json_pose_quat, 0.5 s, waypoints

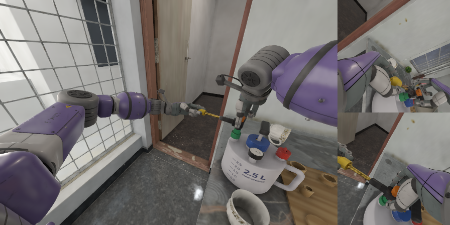R 629 91 219, 0 0 -100, 100 1 0, 35, tips 15 22 124, 24 73 125, 6 72 125, -10 40 66. L 634 242 208, -2 -100 2, -98 2 21, 21, tips 15 -28 124, 24 -64 126, 7 -64 126, -10 -41 66. Base. Head 40 28. Camera 192 59 447, 68 57 -47, 64 -76 0
{"right": {"position": [0.629, 0.091, 0.219], "rotation": [0.002, 0.705, 0.710, -0.001], "gripper": 0.035, "thumb": [0.015, 0.022, 0.124], "index": [0.024, 0.073, 0.125], "middle": [0.006, 0.072, 0.125], "ring": [-0.010, 0.040, 0.066]}, "left": {"position": [0.634, 0.242, 0.208], "rotation": [0.559, 0.542, -0.445, 0.443], "gripper": 0.021, "thumb": [0.015, -0.028, 0.124], "index": [0.024, -0.064, 0.126], "middle": [0.007, -0.064, 0.126], "ring": [-0.010, -0.041, 0.066]}, "base": [0.000, 0.000, 0.000], "head": [0.700, 0.488]}

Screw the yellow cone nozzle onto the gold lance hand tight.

{"right": {"position": [0.629, 0.090, 0.219], "gripper": 0.036, "thumb": [0.015, 0.021, 0.124], "index": [0.024, 0.072, 0.125], "ring": [-0.010, 0.040, 0.067]}, "left": {"position": [0.633, 0.240, 0.209], "rotation": [0.421, 0.398, -0.574, 0.578], "gripper": 0.002, "thumb": [0.016, -0.044, 0.120], "index": [0.022, -0.055, 0.123], "middle": [0.006, -0.055, 0.123], "ring": [-0.010, -0.041, 0.061]}}
